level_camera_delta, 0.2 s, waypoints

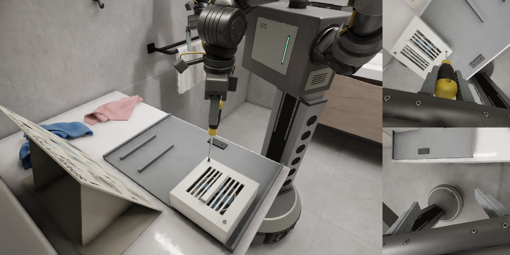R 48 254 919, 4 90 -43, -91 20 35, 110. L 57 299 463, -1 100 -1, 13 1 99, 31. Base. Camera 527, 0 59 81, 100 0 0

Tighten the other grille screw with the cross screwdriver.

R499500499 L498504497501611499490 B500500500
